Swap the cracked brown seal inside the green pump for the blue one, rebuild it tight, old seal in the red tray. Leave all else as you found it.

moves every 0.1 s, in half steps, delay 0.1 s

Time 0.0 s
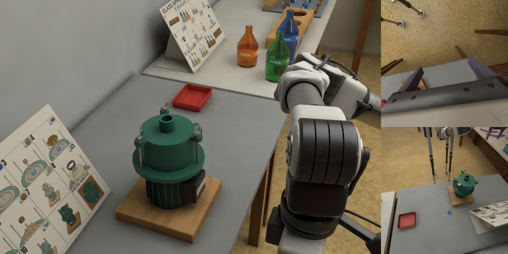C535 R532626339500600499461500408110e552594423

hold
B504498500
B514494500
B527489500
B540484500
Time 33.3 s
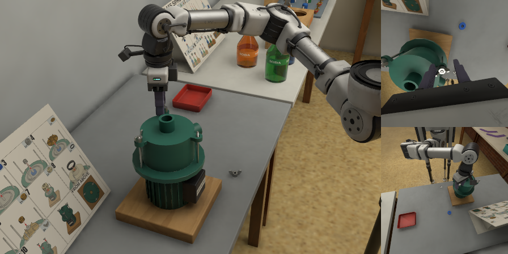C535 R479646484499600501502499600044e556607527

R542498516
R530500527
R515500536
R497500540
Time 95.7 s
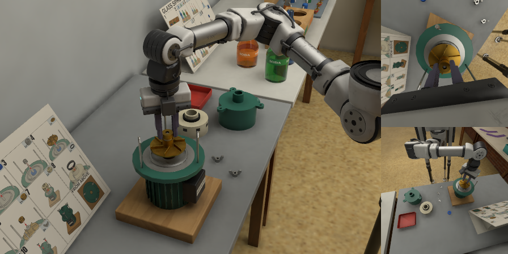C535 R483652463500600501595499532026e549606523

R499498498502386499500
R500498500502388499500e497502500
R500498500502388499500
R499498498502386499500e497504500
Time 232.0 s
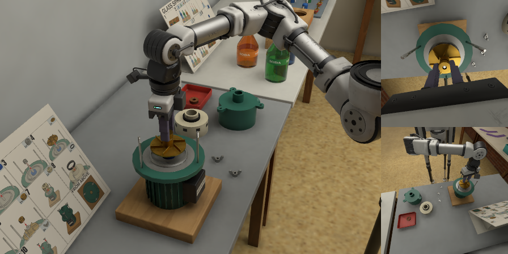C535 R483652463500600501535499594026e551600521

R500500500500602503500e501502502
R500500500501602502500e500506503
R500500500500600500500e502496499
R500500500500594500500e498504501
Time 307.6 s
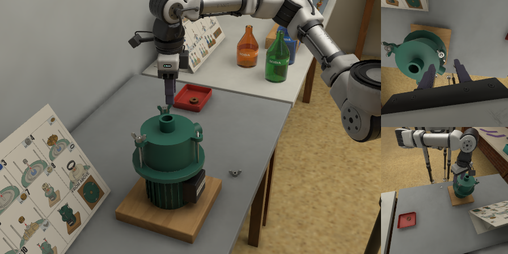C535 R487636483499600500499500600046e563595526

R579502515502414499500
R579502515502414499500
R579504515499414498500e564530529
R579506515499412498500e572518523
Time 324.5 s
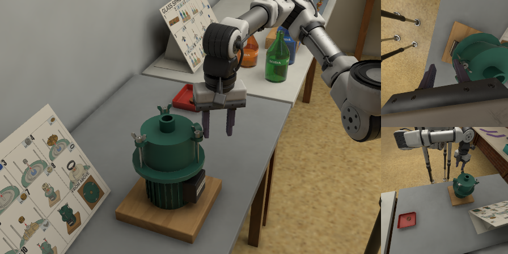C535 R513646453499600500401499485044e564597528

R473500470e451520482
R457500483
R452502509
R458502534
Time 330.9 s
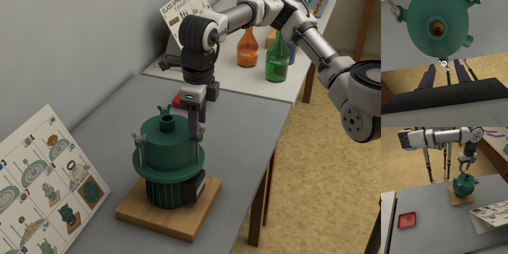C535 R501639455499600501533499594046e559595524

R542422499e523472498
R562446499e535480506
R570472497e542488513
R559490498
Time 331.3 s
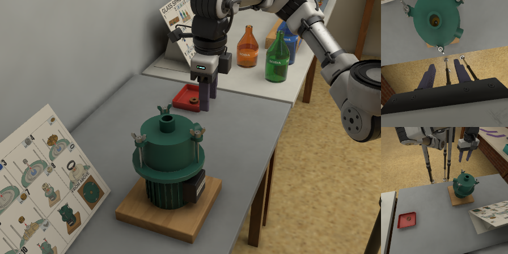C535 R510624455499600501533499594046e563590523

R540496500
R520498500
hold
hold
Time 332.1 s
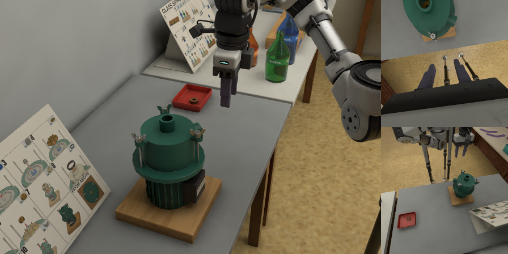C535 R519622455500600501533499594046e569589525

hold
hold
hold
hold
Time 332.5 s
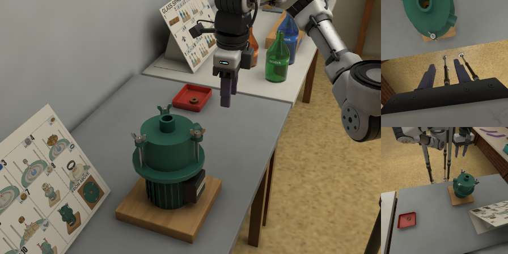C535 R519622455500600501533499594046e569589525

done
